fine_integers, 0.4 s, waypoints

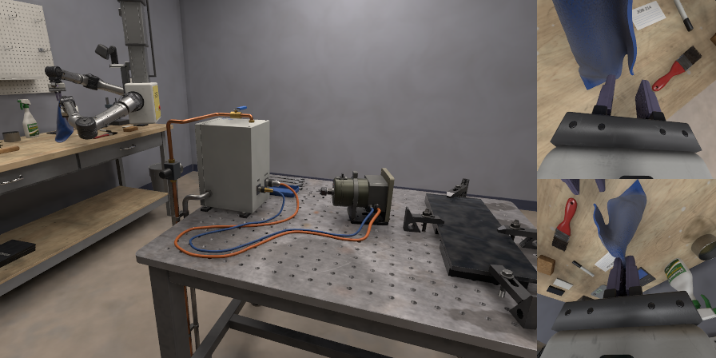R 525 76 278, 0 0 -100, 92 39 0, 4. L 441 157 158, 23 -73 -64, -95 -30 0, 34. Base. Camera -427 2515 443, -18 -93 -31, -98 19 0
52502,7605,27821,17276,26222,6,435,44083,15693,15821,19940,-14602,9282,3389,0,0,0

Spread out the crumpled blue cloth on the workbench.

52503,7548,27842,17230,26244,10,0,44517,10959,12224,20343,-14187,9463,3389,-5,4,0
